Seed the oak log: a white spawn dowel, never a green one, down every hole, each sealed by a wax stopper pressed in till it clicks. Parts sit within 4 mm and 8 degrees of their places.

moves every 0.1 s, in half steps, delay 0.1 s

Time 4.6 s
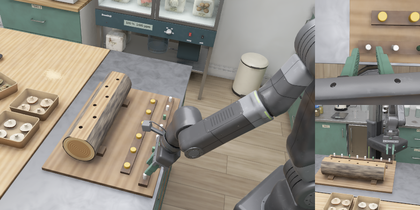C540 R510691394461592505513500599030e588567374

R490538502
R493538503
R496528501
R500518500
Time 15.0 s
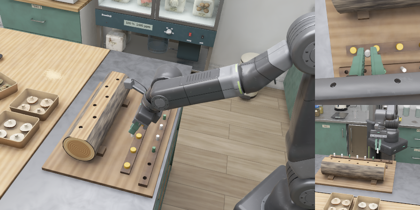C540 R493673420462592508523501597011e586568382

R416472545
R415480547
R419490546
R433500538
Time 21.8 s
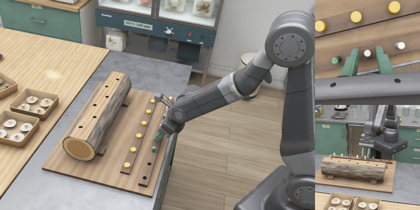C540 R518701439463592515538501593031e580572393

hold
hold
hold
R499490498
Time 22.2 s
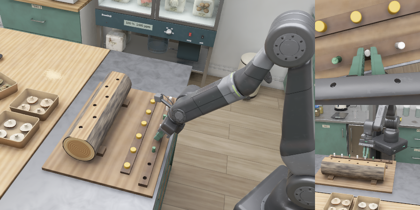C540 R518701439463592515538501592011e580572393

R500474500
R497456499
R490440502
R474430505
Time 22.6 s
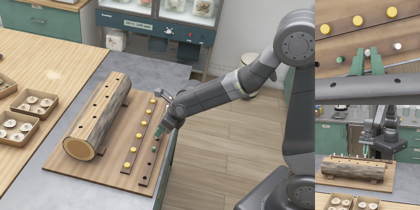C540 R518694439462591515538501592011e584570392

R453422511
R433424515
R421432517
R413442520
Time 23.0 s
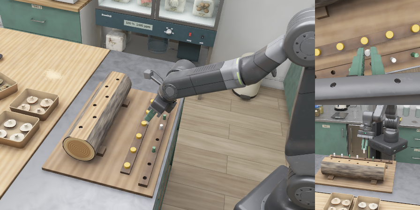C540 R506678442463592515538501592011e588568389

R407450520
R403460522
R402468522
R402476522
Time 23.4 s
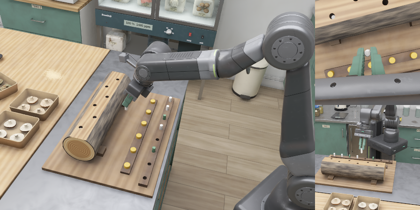C540 R486669447463592515538500592011e578572392

R402486522
R412496521
R429504516
R450506510
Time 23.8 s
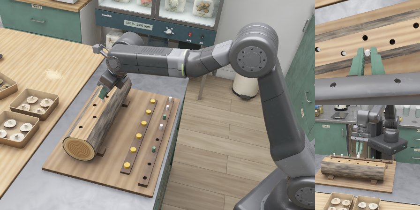C540 R465667452463592515538501592011e564582396

R472506506
R487504505
hold
R502498499
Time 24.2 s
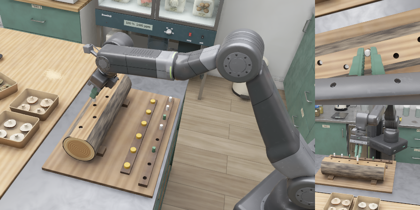C540 R459668453463592515538501592011e558587398

hold
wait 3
R504498500
hold
hold
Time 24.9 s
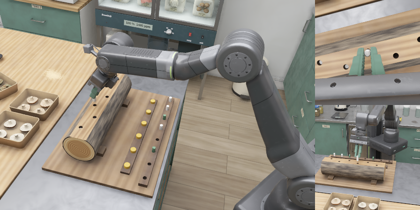C540 R460668453463592515538501592011e558587398

hold
R501510497
R501522497
R501526497
R504522499
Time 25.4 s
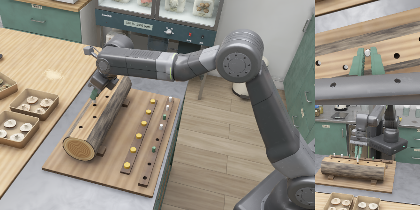C540 R459671453463592515538501592011e557588398

R504524499
R502528499
R502520499
hold
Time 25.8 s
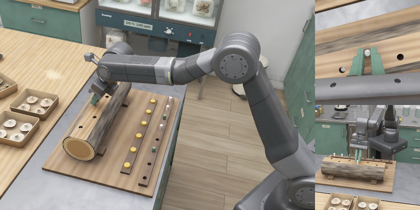C540 R460677453463592515538501592011e555589399

hold
R502498499
R502500499500500500515
hold
hold
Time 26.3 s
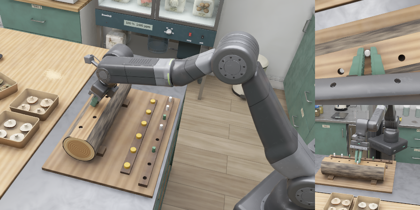C540 R460678453463592515538501592011e555589399

hold
hold
hold
R502494499500500500504
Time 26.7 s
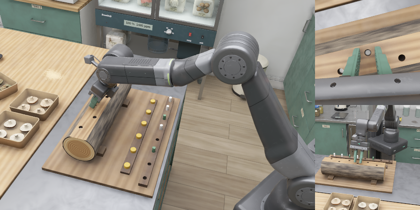C540 R460678453463592515538501592026e555589399

R504484499
R506470500
R513450499
R526436501500502500500
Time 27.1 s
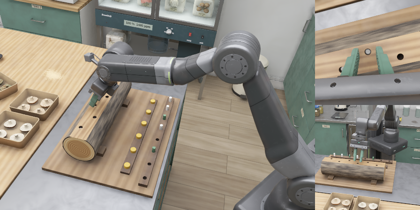C540 R460675453463592515538501592030e556588399

R551434500500504500500
R577442499
R594466499500504500500
R603492500
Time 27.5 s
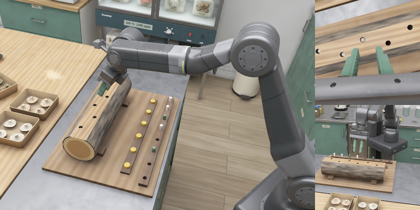C540 R470662453463592516540501592030e567580396

R603518500500504500500
R600532498
R595544498502504499500
R592552499
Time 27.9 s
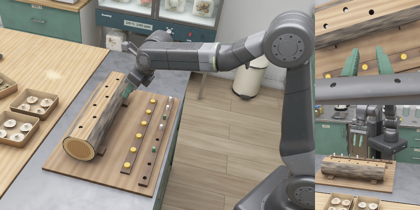C540 R491664453463591517542501591030e581571393

R585562500499504498500
R579566500
R574574498500504500500
R567576496500504500500
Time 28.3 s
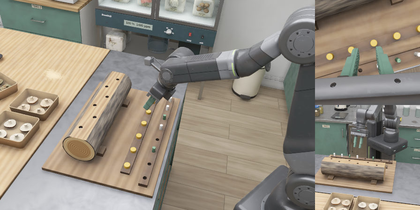C540 R510677453464591518544500590030e588569393

R552568497
R536556499500502500500
R523540500
R515524499
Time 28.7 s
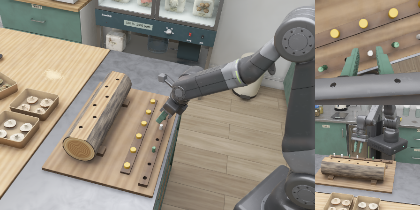C540 R522693453464591518546501589030e585571397

hold
R502502499
hold
hold
hold
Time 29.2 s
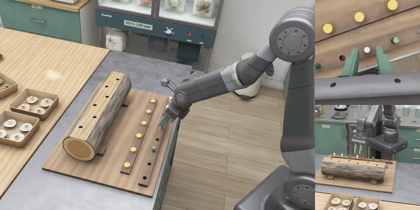C540 R523696453464591518547501588030e585571398

hold
R499498496
hold
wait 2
R498514501
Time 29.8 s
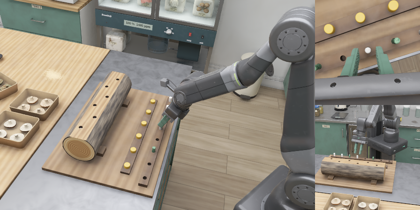C540 R523695453464591518547501589030e585571398

R494526502
R494526502
R500518500
R502508499
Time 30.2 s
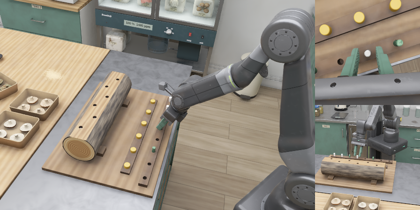C540 R522700454464591518547501589030e581573400

hold
hold
R501498497502500499470
hold
hold
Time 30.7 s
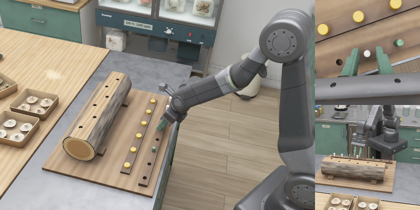C540 R522701454464591519547500589030e581573400

hold
hold
hold
R502498499
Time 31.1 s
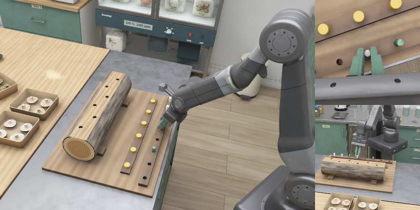C540 R522701453464591519547500589011e580573400

R502484499
R499466498
R494448500
R485438501
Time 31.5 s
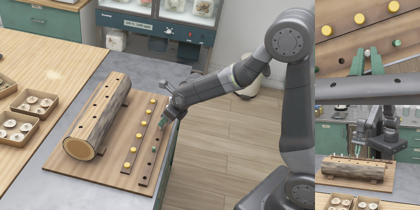C540 R522696454464591519547500588011e583572399

R468428506
R450424510
R437428515
R427436517
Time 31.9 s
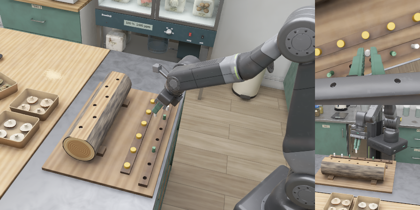C540 R513681456464591519547500588011e587569395

R419446518
R415452519
R411462519
R409470520
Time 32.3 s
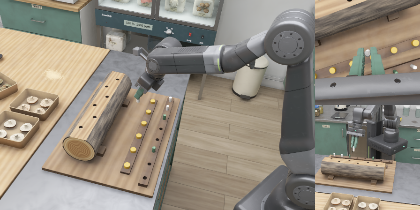C540 R496669460465592519547500588011e581572396

R409482520
R412490521
R425500516
R443506513
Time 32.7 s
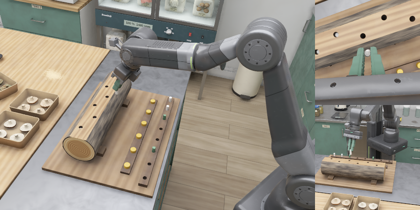C540 R476666465465592519547500588011e569580401

R465506509
R482504505
R494502500
hold
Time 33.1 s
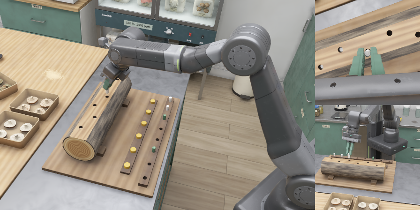C540 R469668466464591519547500589011e562586403

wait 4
R504498499
hold
hold
hold
R502510499
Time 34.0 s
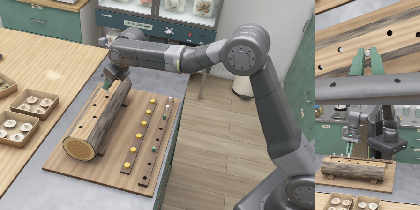C540 R469668466464591519547500589011e561586403

R502520499
R502522499
R502520499
R502526499
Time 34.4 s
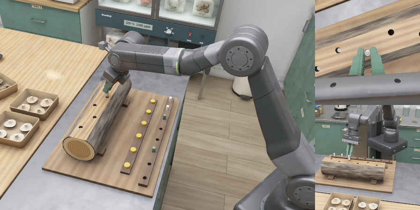C540 R469672467464591519547500589011e561586403

R502532499
R502522499
hold
hold
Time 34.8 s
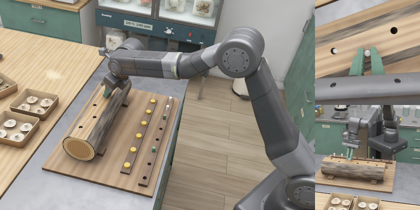C540 R469678467464591519547500589011e559588404

hold
hold
R502498499500500500515
hold
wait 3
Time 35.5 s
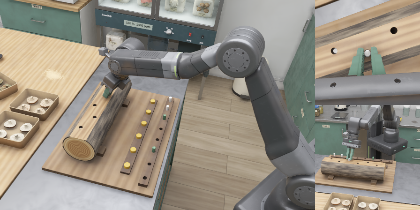C540 R469677467464591519547500589023e559588404

hold
R502490499500502500504
R504478499
R508460499
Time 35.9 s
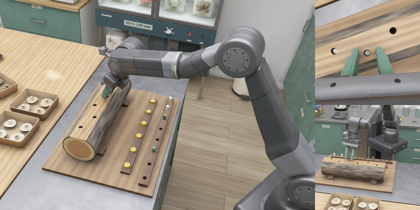C540 R469676467464591519547500588030e559588404

R518444502500502500500
R538434509500504500500
R562436517501504502500
R583454522501504502500
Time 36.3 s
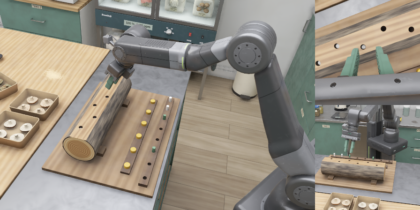C540 R475664468465591520549500587030e564583403

R597480523500504500500
R599506524500504500500
R597526523500504500500
R594540522500504500500
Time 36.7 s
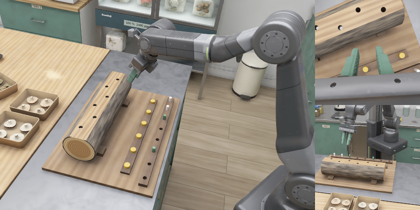C540 R495662473464591521551500586030e578575402

R590548522500506500500
R584556519
R579564517502504499500
R575570517502504499500
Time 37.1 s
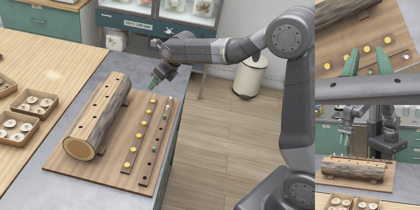C540 R514673478465591522554500584030e585572403

R568576515500506500500
R556574513
R542564510500504500500
R530548506
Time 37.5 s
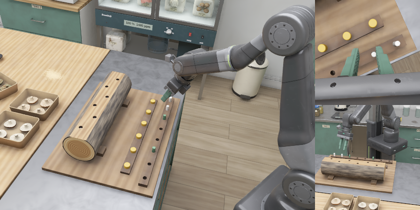C540 R527689481465591523557501582030e586574408

R518530502
R510516498
hold
R499500498
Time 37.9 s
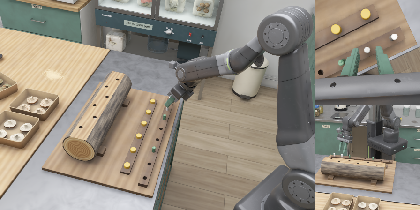C540 R530695482465591524558500582030e585576412

hold
hold
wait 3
R499498496
hold
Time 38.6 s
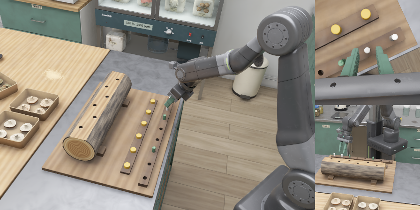C540 R530695482465591524558500582030e584576412

hold
hold
R498514501
R497528503
R497528503
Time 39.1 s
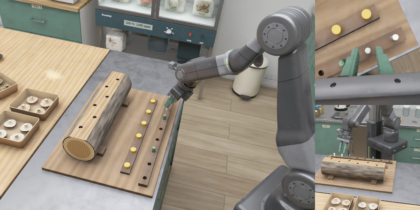C540 R530696482465591524557500582030e584576412

R498516501
R499506498
hold
hold
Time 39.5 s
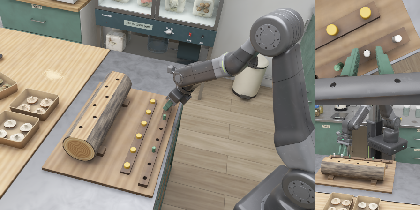C540 R529701483465591524557500582030e581578415

R501500497500500500470
hold
hold
hold
hold
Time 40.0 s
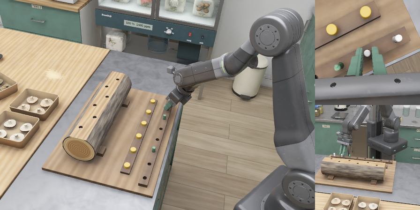C540 R529701483465591524557500582011e581578415

hold
R501494497
R502482499
R499466498
R491446499
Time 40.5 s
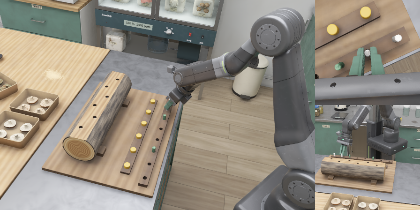C540 R529700483465591524557500582011e582578414

R480434497
R459424499
R437422498
R419426496
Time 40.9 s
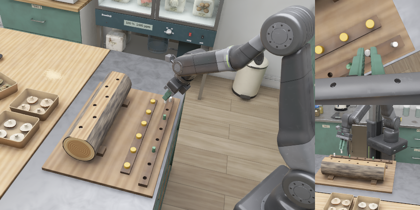C540 R525686483465591524558500582011e585574409

R411436497
R405448498
R401456497
R396466497
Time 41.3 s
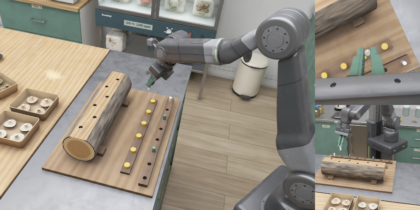C540 R506672483466591524558500582011e580576407

R394472497
R394482497
R399492498
R416502498
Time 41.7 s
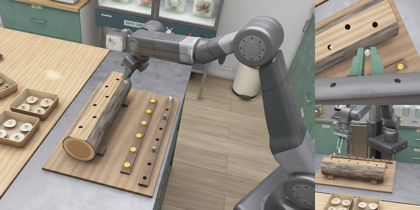C540 R483667483466591524558500582011e568584409

R435506497
R458506497
R478504500
R494502500
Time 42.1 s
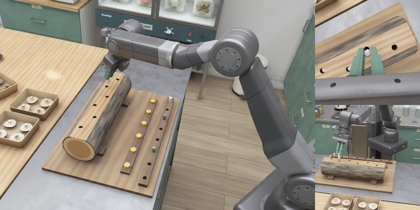C540 R468668482466591524557500582011e557592411

hold
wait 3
R504498499
hold
hold
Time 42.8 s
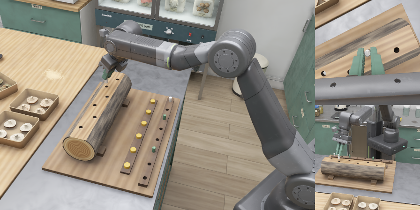C540 R467668482466591524557500582011e557593411

hold
R504510499
R504520499
R502524499
R502522499
